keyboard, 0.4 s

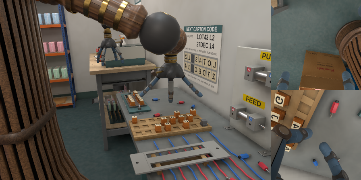R 159 345 961, 0 100 0, 14 0 99, 27, tips 0 -23 179, 145 0 159, 0 23 179, -142 0 161. L -213 248 1604, 0 100 0, 93 0 -37, 195, tips 0 110 179, 110 0 179, 0 -110 179, -110 0 179. Base. Camera 1271, -1 30 96, 100 5 0

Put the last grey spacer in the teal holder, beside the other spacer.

R> d75 s82 q21 x1
